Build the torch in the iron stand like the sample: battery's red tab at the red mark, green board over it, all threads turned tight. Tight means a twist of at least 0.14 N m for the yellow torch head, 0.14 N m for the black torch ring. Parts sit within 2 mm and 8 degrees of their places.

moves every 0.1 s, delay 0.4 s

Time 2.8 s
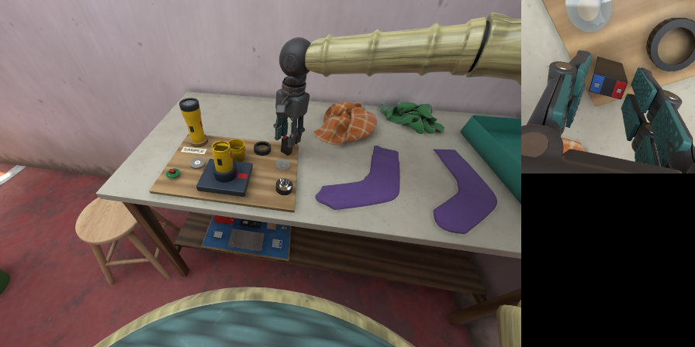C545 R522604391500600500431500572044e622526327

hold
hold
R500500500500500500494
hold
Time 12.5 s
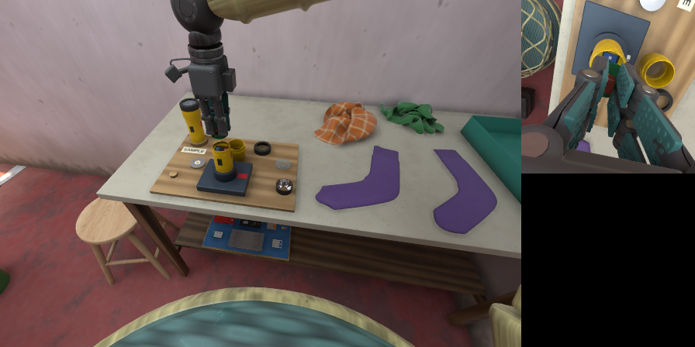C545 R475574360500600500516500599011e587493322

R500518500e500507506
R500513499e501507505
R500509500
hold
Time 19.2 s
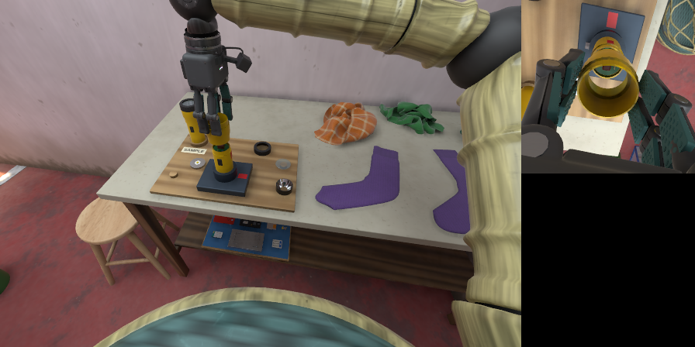C545 R474570360500600500473500404057e592529343

hold
hold
hold
R499502500
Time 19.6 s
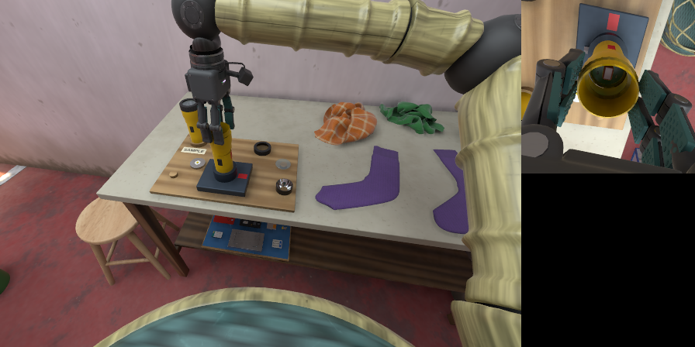C545 R475576360500600500473500404057e593531344

R499505500
R500506500
R500500500
hold
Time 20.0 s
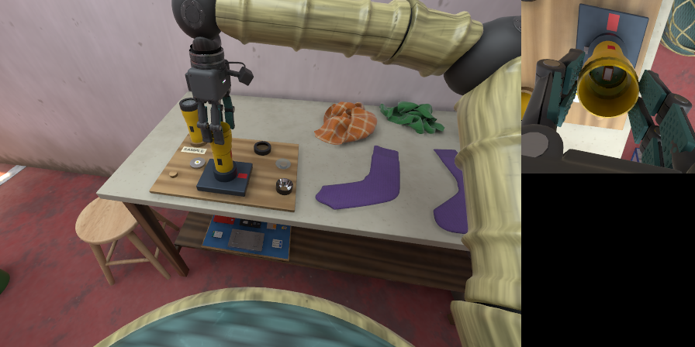C545 R475575360500600500473500404057e593532344

hold
hold
hold
hold
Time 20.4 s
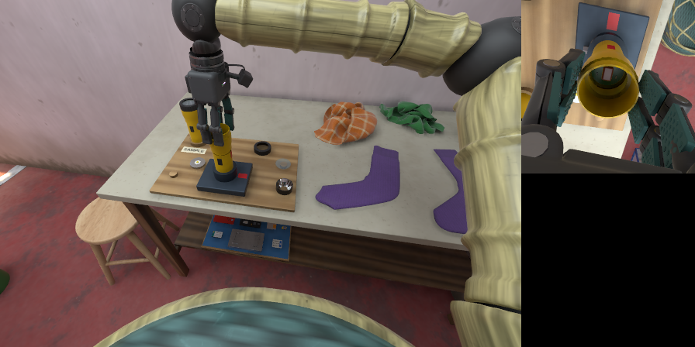C545 R474576360500600500473500404057e593532344

hold
R501501501
R501504501
R501506501
R500500500
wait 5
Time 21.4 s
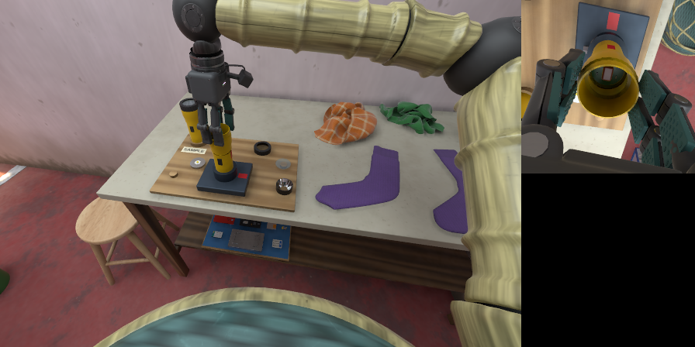C545 R474577360500600500473500404057e593531344

R501500501500522500500e501491496
R500500501500544500500e501482492
R500500500500553499500
R500500501500554499500e499476489
R500500501500555500500
R500500501500554500500e498475488
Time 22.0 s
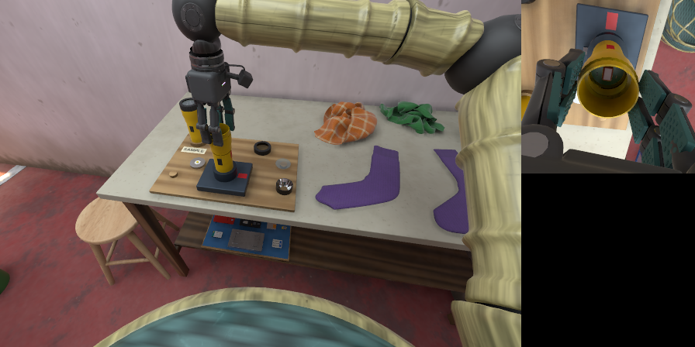C545 R474577360500600500461500408057e593530343

R500500501500554500500
R500500501500555500500e495473485
R500500500500555500500
R500500501500555500500e493473484
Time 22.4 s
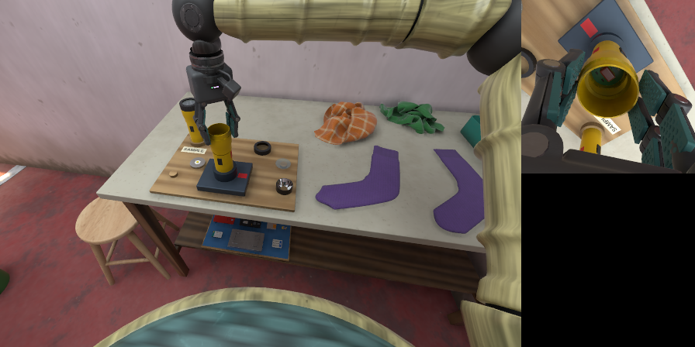C545 R474577360500600500407500464057e593519338

R499500500500555499500
R500500500500556499500e489470481
R500500500499557499500
R500500501499557500500e485469478
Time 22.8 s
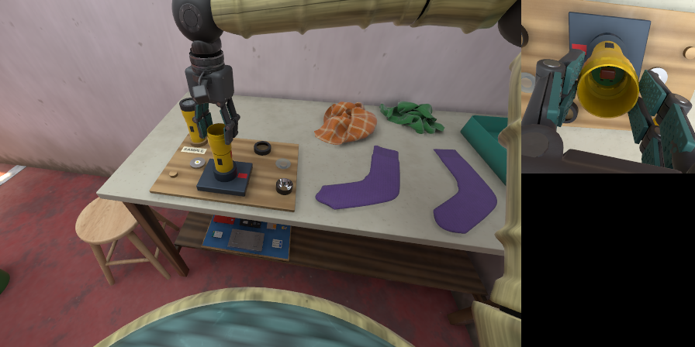C545 R474577360499600500410499544057e591508332

R500500500499557499500
R500500500499557499500e480469475
R499500500500557499500
R500499500500557500500e476470473
